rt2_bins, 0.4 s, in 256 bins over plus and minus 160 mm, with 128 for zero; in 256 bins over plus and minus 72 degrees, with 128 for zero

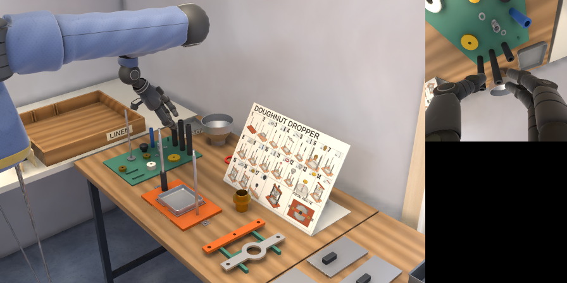R 809 97 152, 54 -13 -83, 53 82 21, 40, tips 0 -32 177, 15 31 178, -15 30 178. Base. Camera -269 -1366 1036, 58 66 -48, 74 -67 -3

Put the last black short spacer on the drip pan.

0 144 148 111 128 127 100 188 128 128 128 128 128 128 128 128 128 128 128 128
